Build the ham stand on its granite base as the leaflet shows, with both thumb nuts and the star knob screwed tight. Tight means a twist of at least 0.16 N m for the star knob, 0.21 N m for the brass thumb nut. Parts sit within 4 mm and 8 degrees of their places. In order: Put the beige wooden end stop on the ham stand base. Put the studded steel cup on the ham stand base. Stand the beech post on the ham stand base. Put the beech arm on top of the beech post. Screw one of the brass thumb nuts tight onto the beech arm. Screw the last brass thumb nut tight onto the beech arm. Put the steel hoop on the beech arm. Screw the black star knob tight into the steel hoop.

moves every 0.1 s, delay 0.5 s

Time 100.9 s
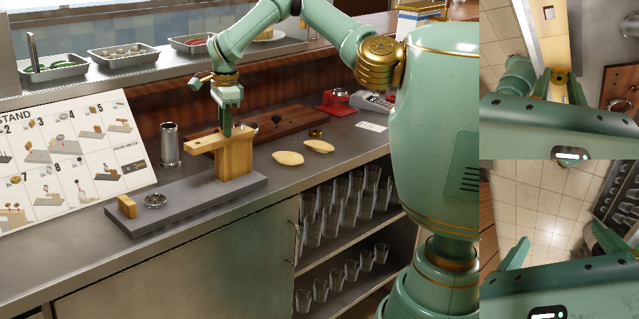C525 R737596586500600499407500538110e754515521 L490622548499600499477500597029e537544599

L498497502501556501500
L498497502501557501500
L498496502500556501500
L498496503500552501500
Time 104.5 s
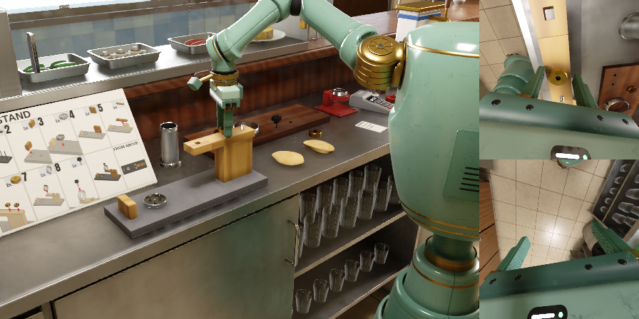C525 R737596586500600499407500538110e754515521 L489622549499600500457500590050e537544599

L500500499501445500500
L500500500501445500500
L500500500500444500500
L501500499500444499500
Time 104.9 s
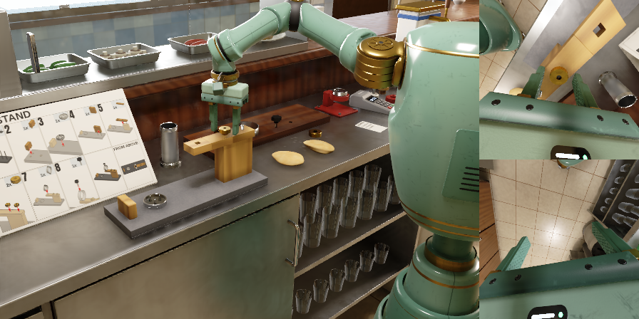C525 R737596586500600499407500538110e754515521 L489622549498600500404499527050e537555603

L501500499501445499500
L500500499501445500500
L500500499500445500500
L500500500500446500500
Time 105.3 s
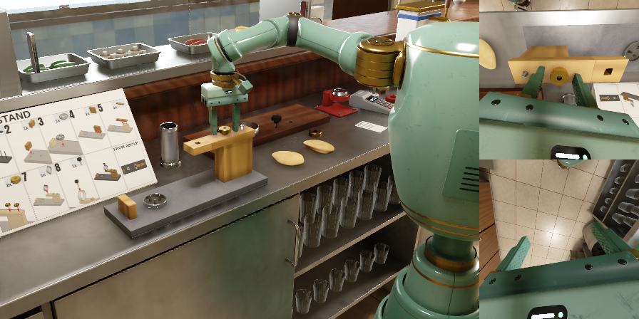C525 R737596586500600499407500538110e754515521 L489622549499600500416499446050e536566605

L500500500500454500500
L500500499501465500466
L500500499501480500500
hold
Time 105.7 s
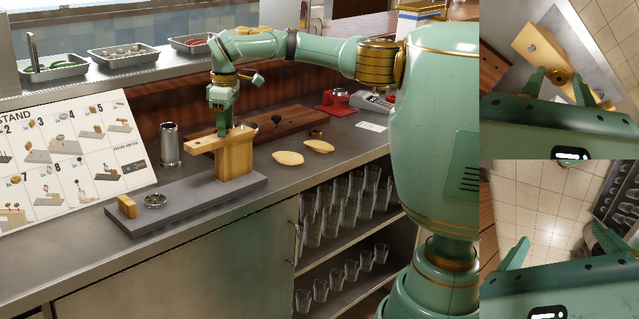C525 R737596586500600499407500538110e754515521 L489622549499600500485500401050e535577605

hold
L500500500500505500500
L500500500500524500500
L500500500500545500500
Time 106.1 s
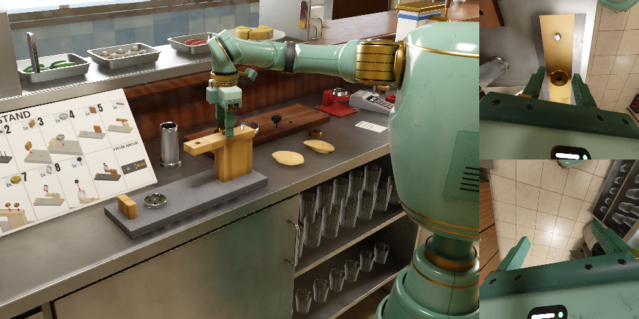C525 R737596586500600499407500538110e754515521 L489622549499600500546501411033e535586603

L500500500500554500500
L500499500500556500500
L500499500500556500500
L500499501500556500500
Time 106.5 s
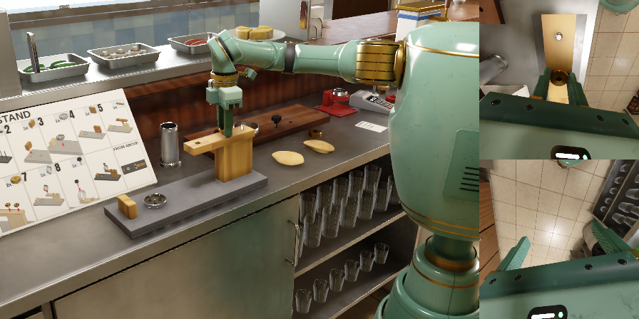C525 R737596586500600499407500538110e754515521 L489622549499600500541500409029e535586603

L500499501500556500500
L500499501500556500500
L500499501500556500500
L500499501500556501500
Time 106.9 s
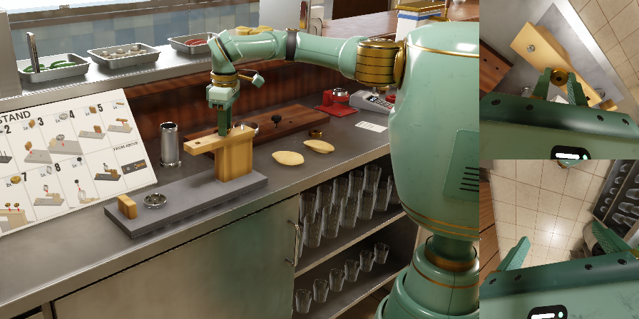C525 R737596586500600499407500538110e754515521 L489622549499600500462500407029e535577605

L500499501500556501500
L500499501500556501500
L500498501500556500500
L500498501500555500500
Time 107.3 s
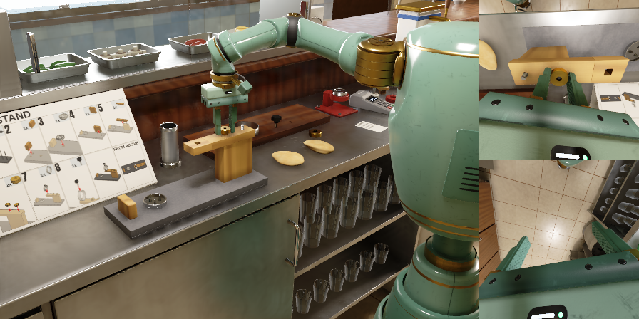C525 R737596586500600499407500538110e754515521 L489622549499600500406499467029e536566605

L500498501500555500500
L500498502500556500500
L499498502500556500500
L499498502500556500500e501470484
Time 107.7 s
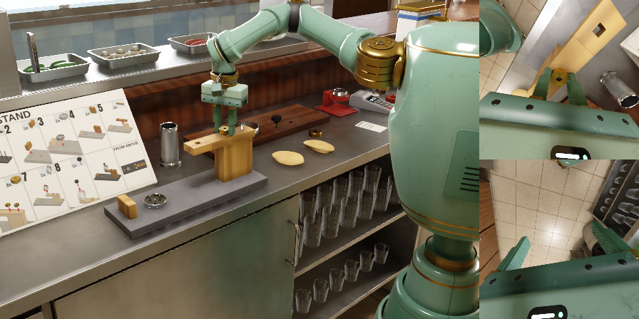C525 R737596586500600499407500538110e754515521 L489622549499600500413499549029e537556603

L499498502500556501500
L499497502500556500500
L499497502500556500500
L499497502501557501500
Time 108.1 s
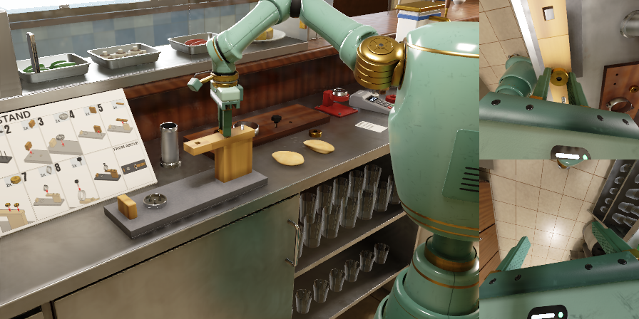C525 R737596586500600499407500538110e754515521 L489622548499600499478500598029e537545600

L499497502501556501500
L499497502500555500500
L499496502500556500500
L498496502500555501500
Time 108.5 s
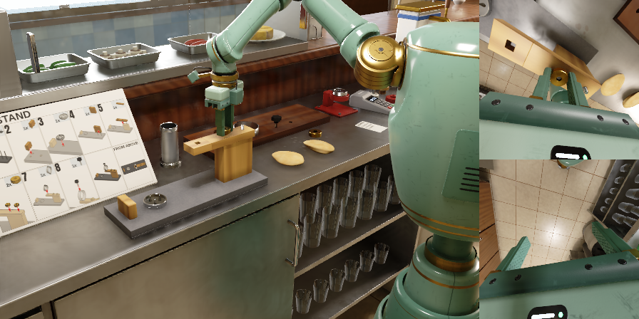C525 R737596586500600499407500538110e754516521 L489623548500600499559501581029e537533593

L498496502501547501500
L498496502501536501500
L498496502501520501500
hold
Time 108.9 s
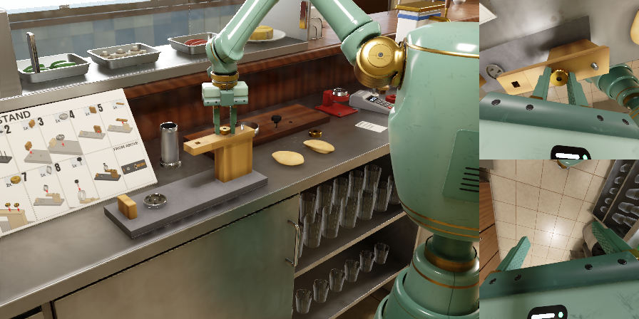C525 R737596586500600499407500538110e754516521 L490623548499600499600501510029e537523582

L498496502500501501500
hold
hold
L498496502501500501521
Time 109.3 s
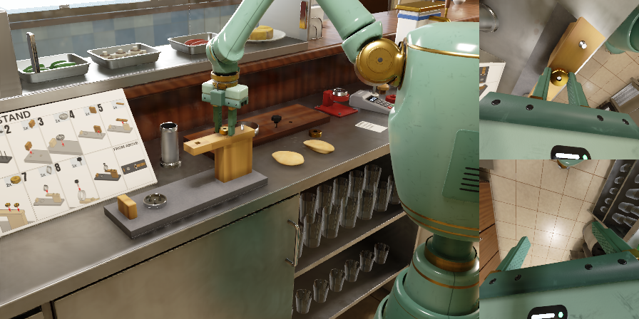C525 R737596586500600499407500538110e754516521 L490623548499600500586500449029e536516571

hold
L500498500500500500500
hold
L500500500500496500500
L500500500500477500500e501508516
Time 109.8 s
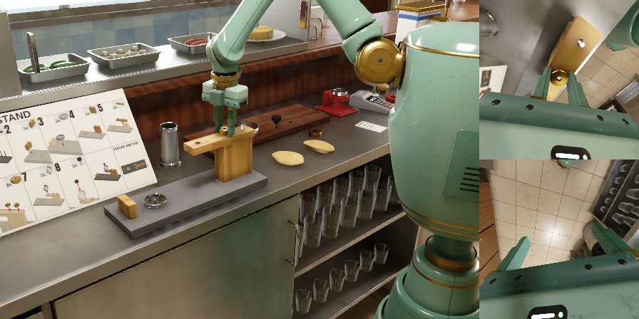C525 R737596586500600499407500538110e754516521 L490623548499600499585500447029e536516570

L500500500501456500500
L500500500501446500500
L500500499501444499500
L500500499501445499500
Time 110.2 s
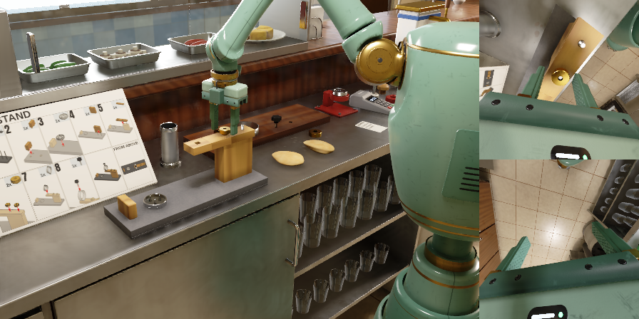C525 R737596586500600499407500538110e754516521 L489622549499600500585501447050e537515570

L500501500500445500500
L501501500500445500500
L501500500501445500500
L500500499501445500500
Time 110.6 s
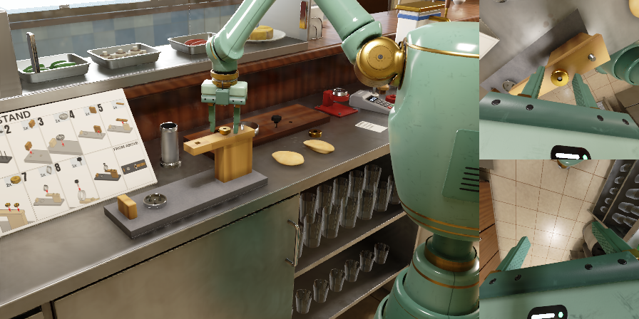C525 R737596586500600499407500538110e754516521 L489622549499600500600501501050e537520579

L500500499500445500500
L500500500500445499500
L500501500501445499500
L500501499501445500500
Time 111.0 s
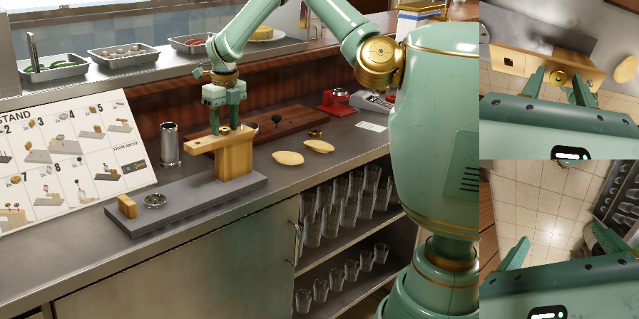C525 R737596586500600499407500538110e754516521 L489622549499600500566501575050e537530590

L501500499500445500500
L501500499500444500500
L500500500500445500500
L500500500501445500500
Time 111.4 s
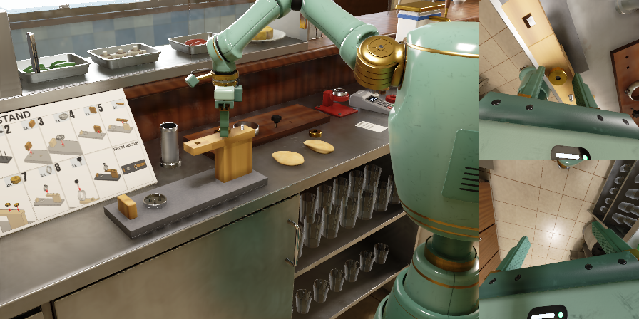C525 R737596586500600499407500538110e754516521 L489622549499600500487500599050e537542598

L500500499501445500500
L500500499501444499500
L500500499500445499500
L500500499500445499500
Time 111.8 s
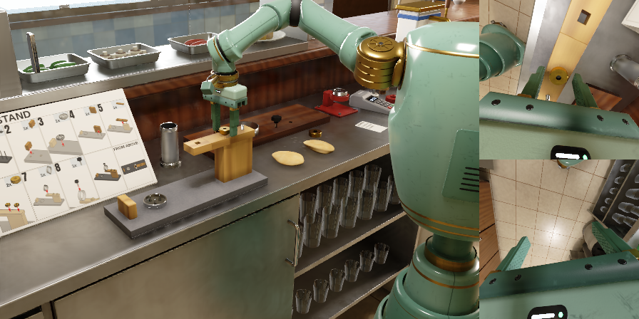C525 R737596586500600499407500538110e754516521 L489622549499600500417499556050e537553603

L500500500500444500500
L500500500501444500500
L500500499501445500500
L500500499500445500500
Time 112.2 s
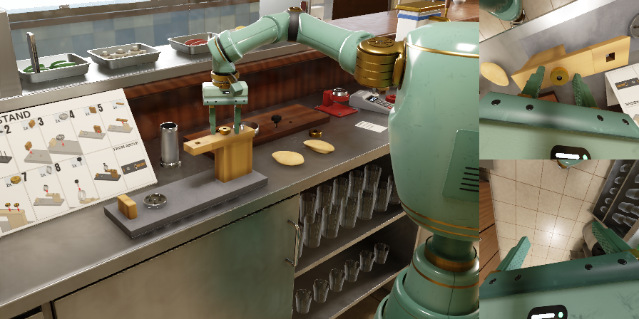C525 R737596586500600499407500538110e754516521 L489622549499600500403499475050e536564605

L500500499500446500500
L500500500501455500500
L501500499501465500466
L500500499500480500500
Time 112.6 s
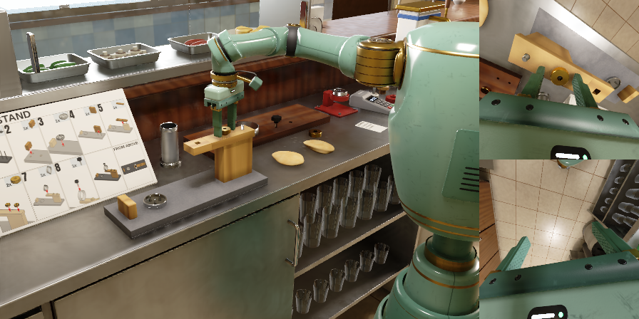C525 R737596586500600499407500538110e754516521 L489622549499600500455499411050e536575605

hold
hold
L500500500500505500500
L500500500500524500500
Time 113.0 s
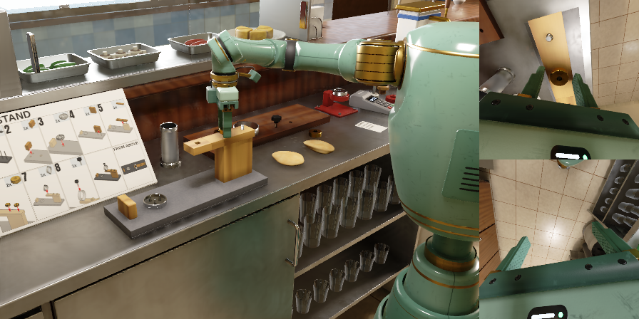C525 R737596586500600499407500538110e754516521 L489622549499600500531500405050e535585604

L500500500500545500500
L500500500500554500500
L500500500500555500500
L500500500500556499500
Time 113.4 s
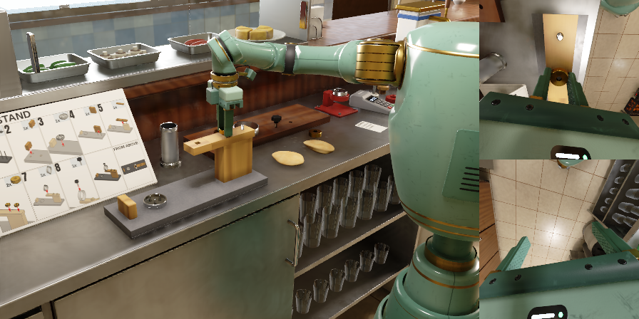C525 R737596586500600499407500538110e754516521 L489622549499600500547500412029e535587603

L500500501500556500500
L500500501500556500500
L500500501500556500500
L500499501500556500500
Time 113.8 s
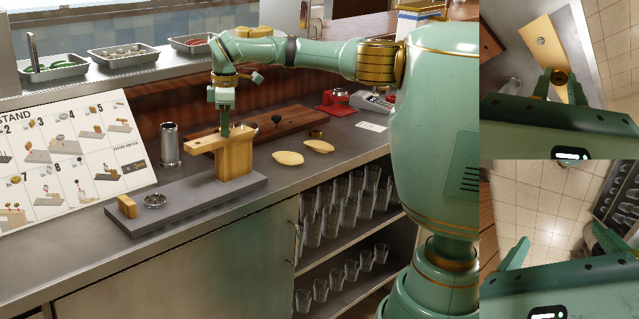C525 R737596586500600499407500538110e754515521 L489622549498600500494500400029e535580604

L500499501500556500500
L500499501500556500500
L500499501500556500500
L500499501500556500500
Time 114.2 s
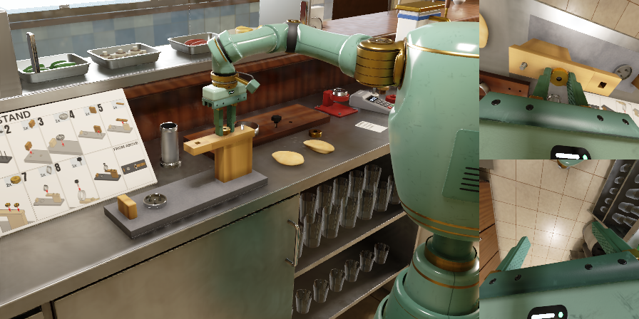C525 R737596586500600499407500538110e754515521 L489622549499600500421499439029e536570605

L500499501500556500500e501471491
L500499502500556500500
L500499502500556500500
L500498502501556500500
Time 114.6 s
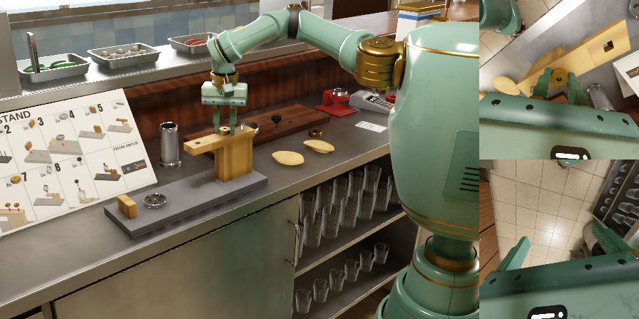C525 R737596586500600499407500538110e754515521 L489622549499600500402499519029e536559604

L500498502500556500500
L499498502500556500500
L499498502500556500500
L499498502500556500500
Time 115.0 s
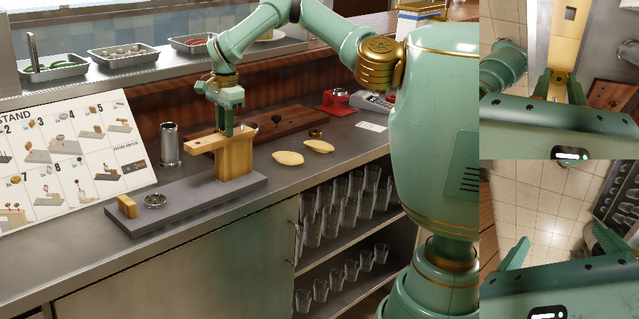C525 R737596586500600499407500538110e754516521 L489623548499600499449500586029e537548601

L499497502500556500500
L499497502501556500500
L499497502501555500500
L499497501500556501500
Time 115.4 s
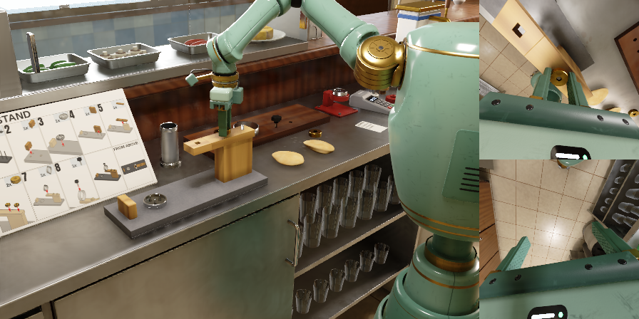C525 R737596586500600499407500538110e754516521 L489623548499600499531501595029e537537595

L499497501500554501500
L498497501500546501500
L498496501501536501500
L498496501501521501500
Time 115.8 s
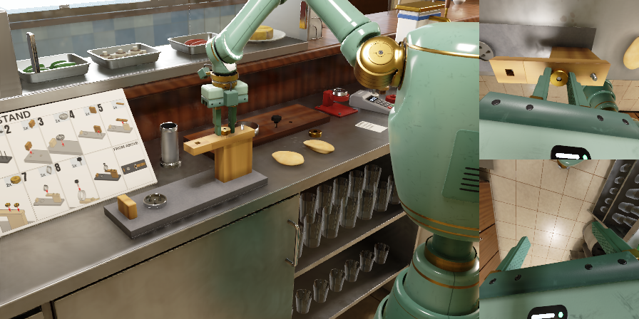C525 R737596586500600499407500538110e754516521 L489623549499600499592501540028e537526586

hold
L497496501500501501500
hold
L497496501500500501522
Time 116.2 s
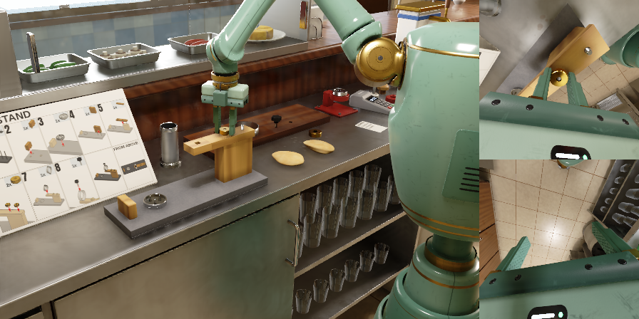C525 R737596586500600499407500538110e754516521 L490623549499600499593500464028e536518574

hold
hold
hold
L501500500500496500500
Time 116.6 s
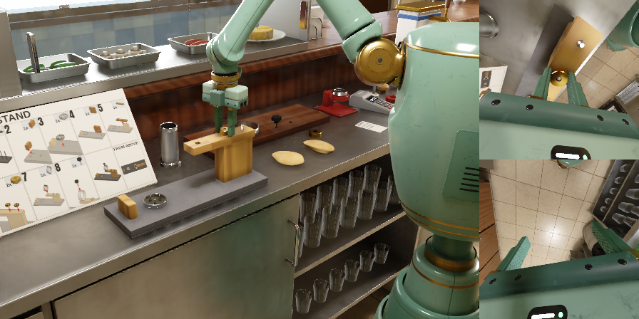C525 R737596586500600499407500538110e754516521 L490623549499600500585500447028e536516570

L501500500500478500500
L501501500501458499500
L500501500501449499500e500518529
L500500500500449500500
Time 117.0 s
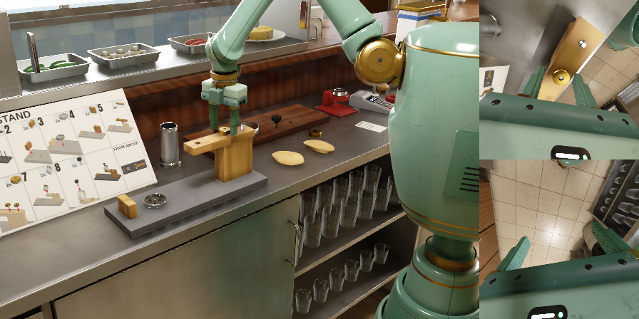C525 R737596586500600499407500538110e754516521 L489622549499600500585501447050e537516570

L500500499500449500500
L501500499501448500500
L500500499501448500500
L500501500501448500500
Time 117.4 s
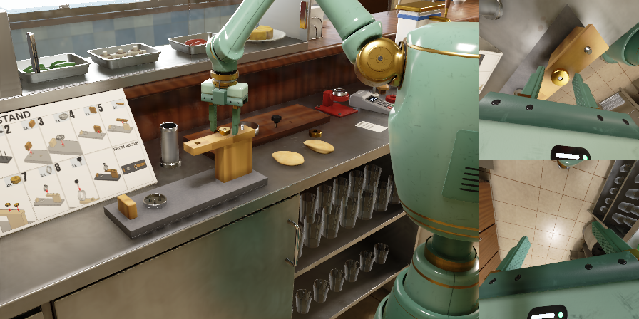C525 R737596586500600499407500538110e754516521 L489623549499600500597501478050e537518576

L500501500501449500500
L500500500500449500500
L500500499500448499500
L501500499501450499500
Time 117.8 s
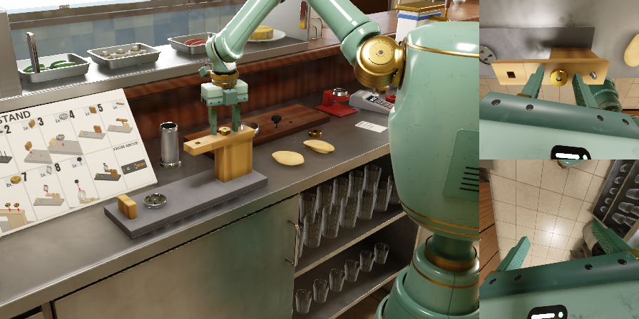C525 R737596586500600499407500538110e754515521 L489622549499600500584501554050e537527588

L501500500501457500500
L500500500500467500466
L500500500500482500500
hold
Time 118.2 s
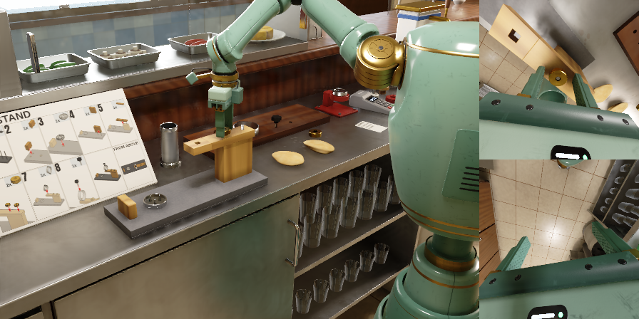C525 R737596586500600499407500538110e754515521 L489622549498600500521501598050e537538596

hold
L499500501500504500500
L499500501500523500500
L499500501500542500500
